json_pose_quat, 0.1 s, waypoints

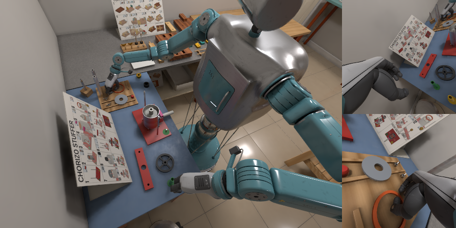R 554 -401 4, 0 0 -100, 88 48 0, 8, tips 18 30 106, 18 63 108, 6 44 74. L 449 330 301, 0 0 -100, -90 43 0, 35, tips 15 -22 124, 21 -72 125, 4 -72 125. Base. Camera 583 363 840, -31 -46 -83, -90 42 10
{"right": {"position": [0.554, -0.401, 0.004], "rotation": [0.001, -0.509, -0.861, 0.000], "gripper": 0.008, "thumb": [0.018, 0.030, 0.106], "index": [0.018, 0.063, 0.108], "middle": [0.006, 0.044, 0.074]}, "left": {"position": [0.449, 0.330, 0.301], "rotation": [0.002, -0.534, 0.845, -0.001], "gripper": 0.035, "thumb": [0.015, -0.022, 0.124], "index": [0.021, -0.072, 0.125], "middle": [0.004, -0.072, 0.125]}, "base": [0.000, 0.000, 0.000]}

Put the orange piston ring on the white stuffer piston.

{"right": {"rotation": [-0.004, -0.509, -0.861, 0.000], "gripper": 0.001, "thumb": [0.018, 0.035, 0.106], "index": [0.018, 0.058, 0.108]}, "left": {"position": [0.449, 0.328, 0.301], "rotation": [0.003, -0.531, 0.848, 0.001], "index": [0.022, -0.072, 0.125], "middle": [0.004, -0.071, 0.125]}}
